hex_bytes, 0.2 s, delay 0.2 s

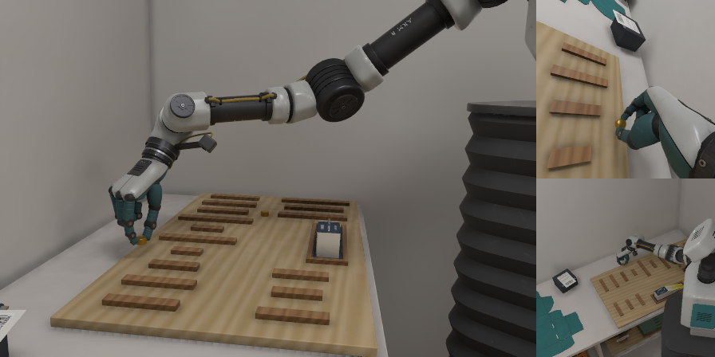R -225 282 856, -1 100 -1, -57 -2 -82, 5, tips 15 32 124, 16 61 125, 6 44 66, -10 41 58, -21 40 53. Base. Camera 341, 0 20 98, 100 -2 0

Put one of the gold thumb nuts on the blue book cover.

9F576173D8047F54C3FFF80080080080080080080180E7FB7F580C7EF800800800800800800
